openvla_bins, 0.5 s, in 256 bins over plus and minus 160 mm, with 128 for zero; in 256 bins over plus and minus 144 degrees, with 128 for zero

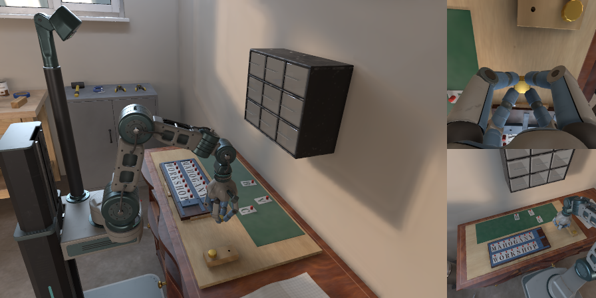R -9 244 1068, -4 90 42, -94 -18 29, 21, tips 0 -19 158, 20 0 157, 0 21 158, -20 0 158. Base. Camera 775, 4 -90 -43

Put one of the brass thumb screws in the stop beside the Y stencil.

110 100 187 129 114 121 9 128 128 128 128 128 128 128 128 128 128 128 128 128 128 128
